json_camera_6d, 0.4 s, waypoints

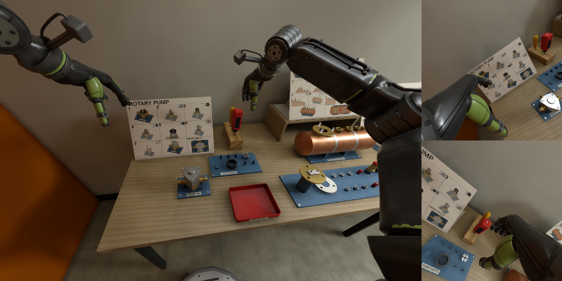R 150 -150 550, 0 77 64, -13 -63 76, 70, tips 15 4 124, 21 89 126, 4 90 125, -12 90 122, -28 94 107. L -264 -83 393, 16 76 63, 4 63 -78, 96, tips 15 12 123, 23 -106 124, 6 -106 125, -10 -39 67, -21 -39 60. Base. Head -8 40. Camera 561, 0 -76 -65
{"right": {"position": [0.150, -0.150, 0.550], "rotation": [-0.992, 0.083, -0.098, -0.128, -0.633, 0.764], "gripper": 0.070, "thumb": [0.015, 0.004, 0.124], "index": [0.021, 0.089, 0.126], "middle": [0.004, 0.090, 0.125], "ring": [-0.012, 0.090, 0.122], "little": [-0.028, 0.094, 0.107]}, "left": {"position": [-0.264, -0.083, 0.393], "rotation": [0.986, -0.150, -0.069, 0.041, 0.628, -0.777], "gripper": 0.096, "thumb": [0.015, 0.012, 0.123], "index": [0.023, -0.106, 0.124], "middle": [0.006, -0.106, 0.125], "ring": [-0.010, -0.039, 0.067], "little": [-0.021, -0.039, 0.060]}, "base": [0.000, 0.000, 0.000], "head": [-0.138, 0.702]}

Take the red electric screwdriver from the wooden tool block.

{"right": {"position": [0.137, -0.171, 0.646], "rotation": [-0.992, 0.083, -0.097, -0.128, -0.637, 0.760], "gripper": 0.047, "thumb": [0.016, 0.016, 0.124], "index": [0.021, 0.083, 0.126], "middle": [0.004, 0.086, 0.125], "ring": [-0.012, 0.088, 0.122], "little": [-0.027, 0.090, 0.109]}, "left": {"position": [-0.220, 0.007, 0.442], "rotation": [0.859, -0.284, -0.426, -0.168, 0.629, -0.759], "gripper": 0.096, "thumb": [0.015, 0.012, 0.123], "index": [0.023, -0.106, 0.124], "middle": [0.005, -0.106, 0.125], "ring": [-0.010, -0.040, 0.066], "little": [-0.021, -0.039, 0.060]}, "base": [0.000, 0.000, 0.000], "head": [-0.138, 0.701]}
